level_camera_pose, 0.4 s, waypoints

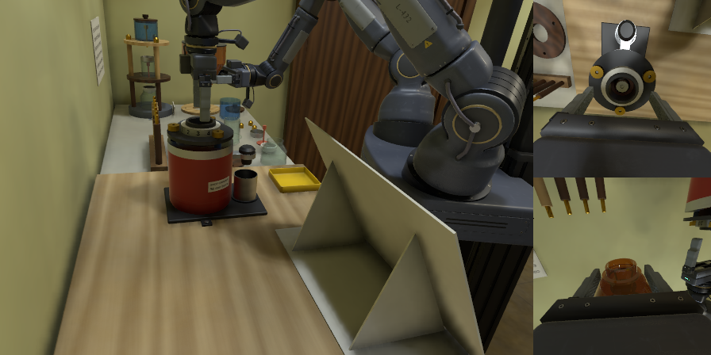R -164 208 1091, -85 0 -53, 53 0 -85, 79. L -129 227 826, 0 100 0, 28 0 -96, 102. Base. Camera 470, 3 42 91, 100 -7 0
R459552523415500447553500415079 L468557457500600500528500404102 B500500500

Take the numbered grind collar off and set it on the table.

R459552523415500447553500415077 L468565456500600500529500404102
